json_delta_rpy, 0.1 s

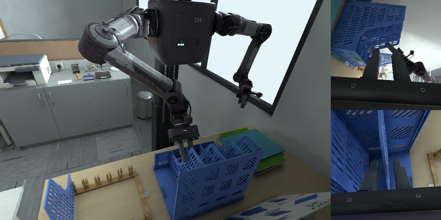R 495 -154 229, 64 -4 -76, -6 -100 0, 24. L 282 311 266, 69 -71 -14, 10 -10 99, 20. Base. Camera 879 -429 728, -78 34 -53, 38 92 4

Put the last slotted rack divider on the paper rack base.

{"right": {"position": {"x": -10.4, "y": 0.2, "z": 12.1}}, "left": {"position": {"x": -0.5, "y": -0.1, "z": 0.2}}}
